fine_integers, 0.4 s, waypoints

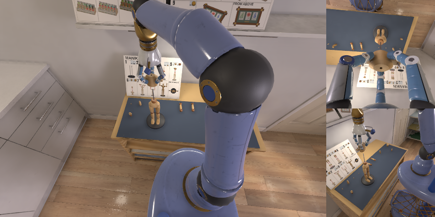R 438 246 399, 1 0 -100, 43 90 1, 38, tips 0 -26 146, 22 13 146, -26 15 147. Base. Camera 12 157 790, 57 5 -82, 9 -100 0
43818,24579,39904,6862,30530,85,3827,0,-2624,14593,2214,1310,14610,-2552,1465,14702,0,0,0

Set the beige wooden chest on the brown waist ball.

43840,24585,34043,6462,30618,85,2354,-100,-1931,14369,1115,1210,14211,-851,566,13902,0,-4,0
